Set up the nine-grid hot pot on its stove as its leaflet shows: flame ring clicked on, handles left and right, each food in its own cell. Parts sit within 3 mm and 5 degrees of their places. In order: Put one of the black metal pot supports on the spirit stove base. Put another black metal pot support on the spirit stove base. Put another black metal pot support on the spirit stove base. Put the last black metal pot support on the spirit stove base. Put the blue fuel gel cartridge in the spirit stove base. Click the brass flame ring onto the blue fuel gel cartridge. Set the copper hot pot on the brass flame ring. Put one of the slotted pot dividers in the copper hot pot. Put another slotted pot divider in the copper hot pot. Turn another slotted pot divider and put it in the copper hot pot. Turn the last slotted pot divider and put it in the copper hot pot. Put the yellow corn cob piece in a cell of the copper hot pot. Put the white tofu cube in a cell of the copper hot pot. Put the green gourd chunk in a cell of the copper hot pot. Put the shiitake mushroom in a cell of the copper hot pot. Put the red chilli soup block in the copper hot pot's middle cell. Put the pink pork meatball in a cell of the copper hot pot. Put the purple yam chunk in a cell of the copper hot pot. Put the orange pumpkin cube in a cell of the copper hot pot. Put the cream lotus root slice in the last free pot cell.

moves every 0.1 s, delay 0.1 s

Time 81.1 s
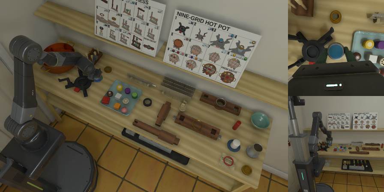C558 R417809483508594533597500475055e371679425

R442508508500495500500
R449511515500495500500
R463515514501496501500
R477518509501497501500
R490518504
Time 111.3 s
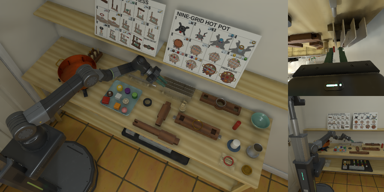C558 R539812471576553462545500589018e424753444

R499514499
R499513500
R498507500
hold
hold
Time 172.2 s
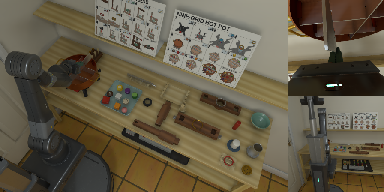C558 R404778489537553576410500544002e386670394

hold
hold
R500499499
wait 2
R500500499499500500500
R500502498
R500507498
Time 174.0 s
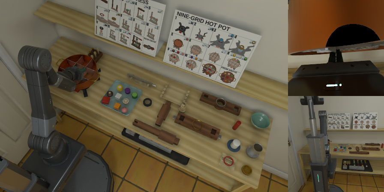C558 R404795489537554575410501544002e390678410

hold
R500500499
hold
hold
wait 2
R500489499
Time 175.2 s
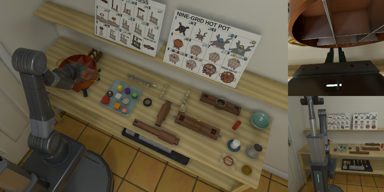C558 R405784489539555574412499547015e387672397

R531477493498515508540
R542489491498519510529
R542497492498520511500
R534500493498519510500
R527502493498517509500
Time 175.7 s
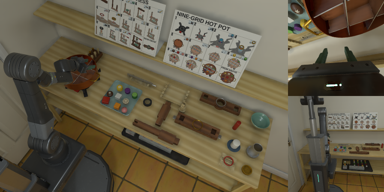C558 R423775486548565559431487571057e386670392

R524502493498517509500
R524502493498518509500
R524503493498519510500
R526505492497522511500
R528508491496526513500
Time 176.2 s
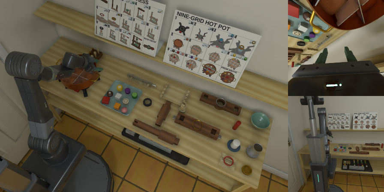C558 R436777483551576540461479589057e386671396

R530515490496530516500
R531522489496533519500
R529531489495534520500
R526538491495534519500
R522548492496533518500
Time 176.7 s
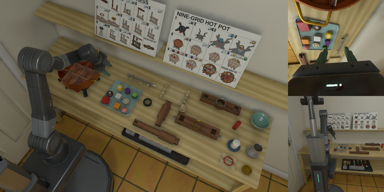C558 R452788478536593508523483596057e396680412

R519554493496530516500
R513552494497523513500
R508546496498515509500
R503534497499509505500
R501524498500505502500
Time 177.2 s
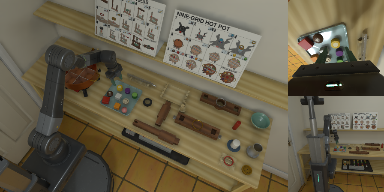C558 R460815475512599491563499578057e410696427

R500511499
hold
R499499500500500500500
hold
hold
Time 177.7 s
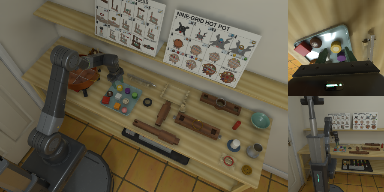C558 R460820475511599491565500576057e411698428

R500499499
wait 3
R500505499
R501511498500500500495
R501513498
R500511499
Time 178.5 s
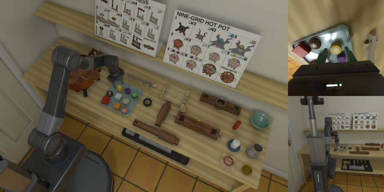C558 R460823475511599491565500576057e412700430

R500506499
R500501499501500500495
hold
R499499500500500500495
hold
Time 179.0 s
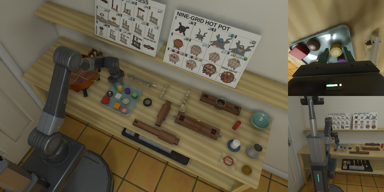C558 R460825475511599491565500576043e413701431

R499500499500500500495
hold
R500499499500500500495
hold
R500498499
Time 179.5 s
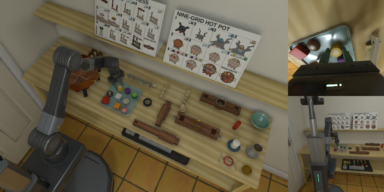C558 R460825475511599491565500576041e413701431

R499489499
R499478500
R497467501500501500500
R494459502500502500500
R488450505500503500500
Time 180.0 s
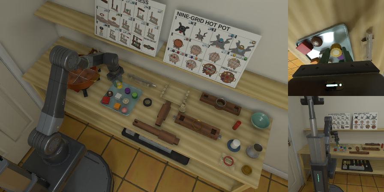C558 R459812476511599491566500575041e409694425

R482443508500505500500
R477441511500506500500
R472443512499507500500
R466448516499509500500
R460454519500511501500
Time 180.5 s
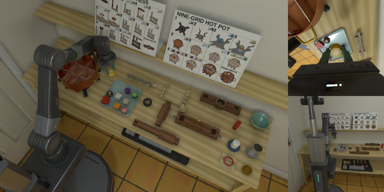C558 R446782482510599489575500566041e398684416

R453465523500512501500
R447475525500513500500
R444486527500512500500
R442494528500512501500
R442499529500511501500
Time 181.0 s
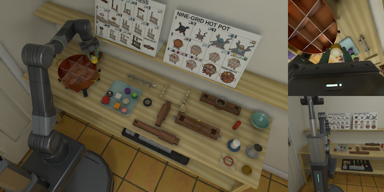C558 R417771496507599487588500547041e386684420

R442500528501509500500
R442501527501508500500
R445504526500506501500
R457517521500504501500
R471529514500503500500
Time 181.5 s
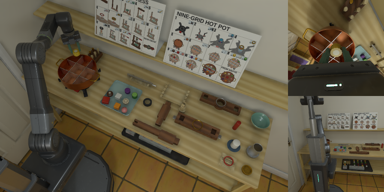C558 R388774510505599486594500535041e374692430

R486530507501502500500
R496523502501501501500
R500511498
R500503498
hold
